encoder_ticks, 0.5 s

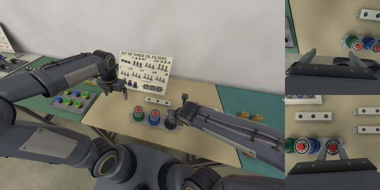R joints -38 4 0 132 -44 43 61, 340 -94 114, 41 4 -91, 9 -100 0, 36. L joints -21 -3 -13 107 -21 79 13, 343 256 196, 0 0 -100, 0 -100 0, 110. Torso joints 461. Base. Camera 46 20 621, 62 16 -77, 25 -97 0
1620,2092,2051,3553,1552,2538,2738,36,1805,2012,1898,3269,1809,2950,2191,110,461,0,0,2048

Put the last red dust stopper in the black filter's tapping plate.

1658,2011,2023,3470,1700,2681,2509,76,1806,2012,1898,3270,1809,2949,2191,110,461,0,0,2048
